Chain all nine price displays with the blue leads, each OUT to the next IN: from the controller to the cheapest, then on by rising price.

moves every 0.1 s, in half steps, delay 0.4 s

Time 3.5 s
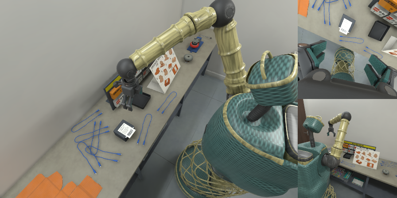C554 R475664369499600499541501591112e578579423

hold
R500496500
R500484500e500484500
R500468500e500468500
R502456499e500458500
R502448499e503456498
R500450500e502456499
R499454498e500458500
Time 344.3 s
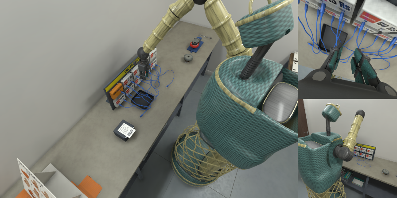C554 R485718467496600502545500589034e567571465

R471494392498440499500
R473506393498440499500
R472530397497440500500
R476556409497442500500e439556496
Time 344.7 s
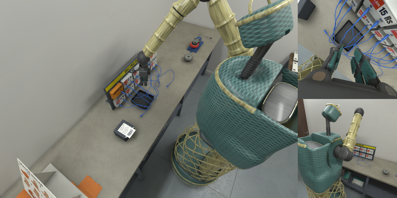C554 R485711444495600501506499600034e568567461

R482586431497448500500e432568499
R487606452499456502500e432574499
R496618475499468502500e436578497
R500618490499480502500e444586514
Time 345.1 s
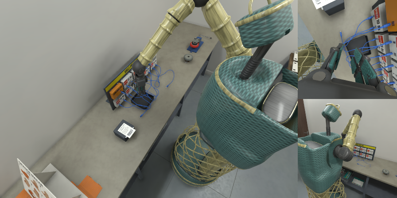C554 R479712421496600499462500592034e560573457

R501608498499490502500e453590533
R502596501e462592544
R500578503e471580541
R502560501e481564533
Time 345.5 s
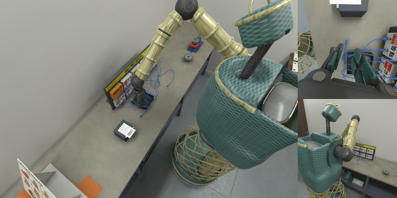C554 R476733410497600497434500575034e546588457

R500540500e489544522
R500524500e494530515
R500510500e499512509
Re500500503
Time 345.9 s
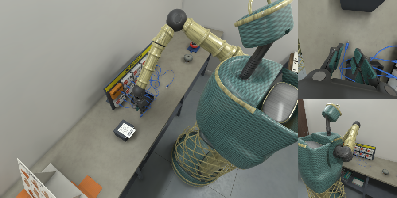C554 R476754410497600496430501572034e537608465

hold
hold
hold
R503504502502500497487
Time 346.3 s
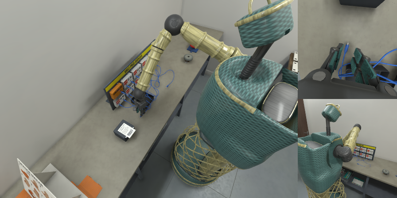C554 R476760410497600496431500572034e535615468

R509512504506500495500
R514522505510500490500e486528495
R514530505515500486500e483550507
R511536505511500488500e486558517
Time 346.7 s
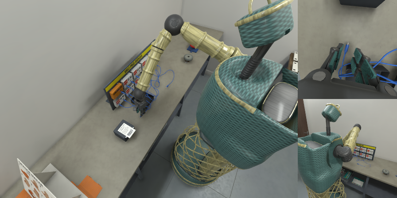C554 R476760410497600496431500572034e535615468

R507536505506500495500e491556523
R503526502e497546525
R500516500e501530520
R500508500e502524518
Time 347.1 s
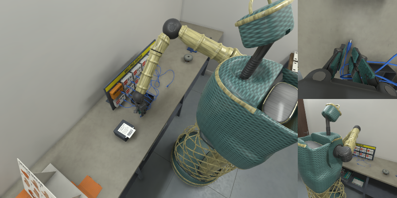C554 R478766411505600504431500572021e533620468

R501506498e503522520
R500504500
hold
hold
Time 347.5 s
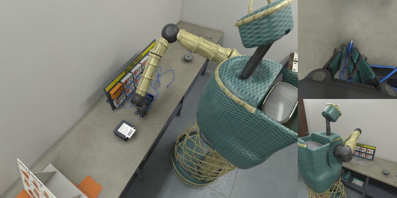C554 R479771412506600506431500572021e532630473

R500500500500500500479
R500500500
hold
hold
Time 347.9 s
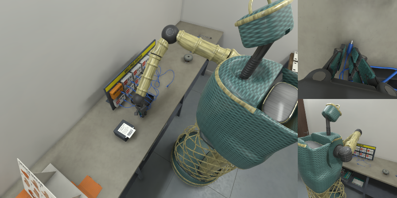C554 R479771412506600506431500572021e532633475

hold
hold
R500488500
R500474500
R500452500
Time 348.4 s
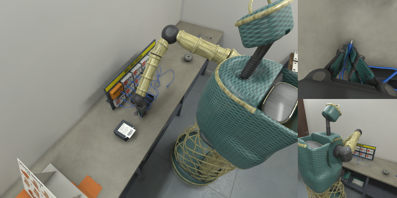C554 R479771412506600506431500572010e532633475

R500430500e520458514
R500406500e529446521
R500392500e533438516
R499386502e536434515
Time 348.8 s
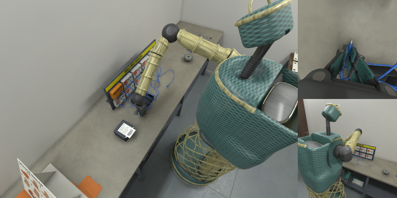C554 R479768411506600506431500572010e533631475

R502384501500502497500e537436514
R501384506498512499500e541434514
R502388511500522500500e546436515
R506392529499532502500e554436524
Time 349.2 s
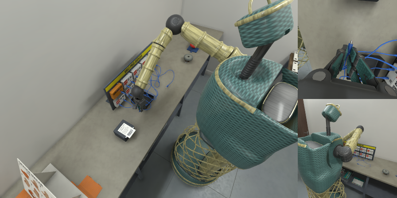C554 R479747412506600506431499572010e538620478

R515404548499538502500e563440535
R521426571498544503500
R524450591499546502500
R527476600499550502500e570470550
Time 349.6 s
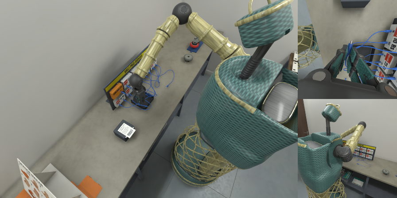C554 R480723413506600505439499579010e547605482

R528494603498552503500e567480550
R531508605500552503500e564482545
R531512605502552504500e558484539
R529516604502550504500
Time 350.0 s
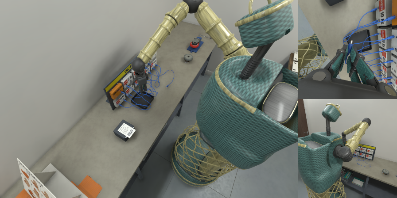C554 R484708430504600502468500595010e562593490

R528518603502550504500
R522522604502548504500e544494528
R517530605502544504500e535506530
R508542603502540501500e520516527
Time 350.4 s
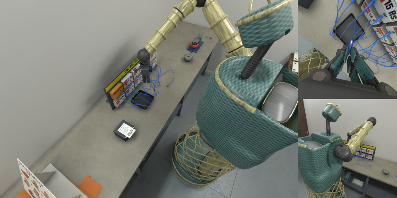C554 R491710452502600500507500600010e576589500

R496552595502536501500e504526522
R485558577503524502500e487534518
R474560558503514502500e474540513
R469556537
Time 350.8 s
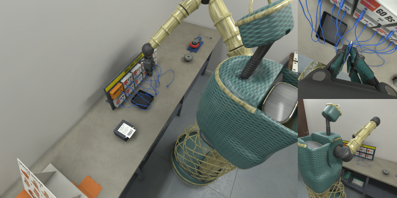C554 R495716475499600500540500591010e586588507

R471546524
R479530512
R487516505
R494506501
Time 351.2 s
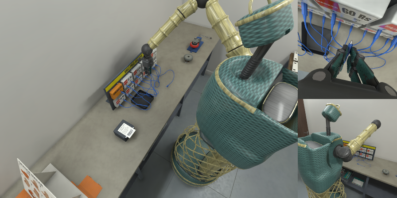C554 R492728490499600501555500583010e585596512

hold
hold
R500498497
hold
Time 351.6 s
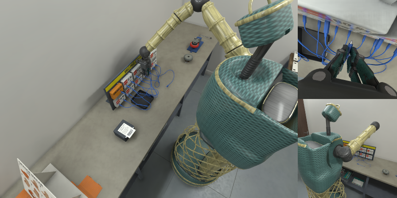C554 R488734493498600501555500583010e580602512

R500500500
R500500500
hold
R498498499
R490498500
R480498503
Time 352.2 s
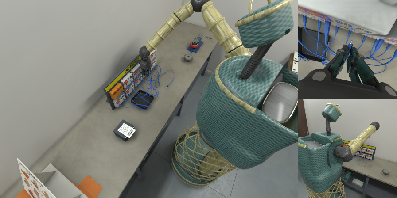C554 R488734493498600501555500584010e579602512

R478500507
R481500509e495512504
R486500510e498512506
R491500509
R492498504
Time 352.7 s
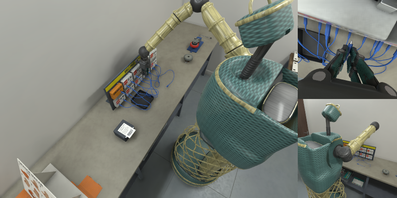C554 R486734493498600501555500584010e578602512

R493498503
R493498503
R492498504
hold
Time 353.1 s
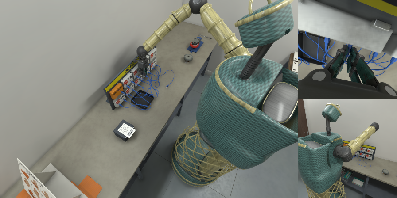C554 R482734495498600501555500584010e577605512

R495500504
hold
hold
R493500503
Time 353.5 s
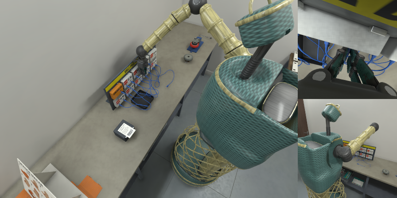C554 R481734496499600501555500584010e576605512

R489500505
R487500508
R483500510
R482500512
R483500510
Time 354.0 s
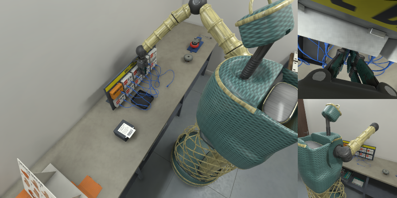C554 R481734496499600501555500584010e576605512

R486500510502500504500
hold
R485498507
R485498507
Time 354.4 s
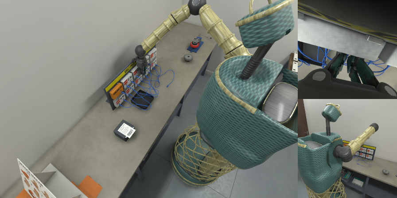C554 R480734497500600501555500584011e575607512

R487498508
R485498507
hold
R490498503
R496498502502500504515
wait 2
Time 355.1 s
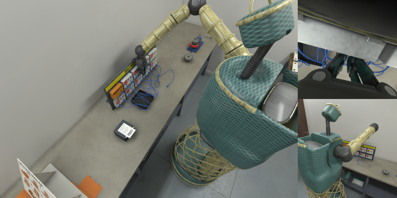C554 R480734497500600501555500583010e575607512

R501500498
hold
hold
hold
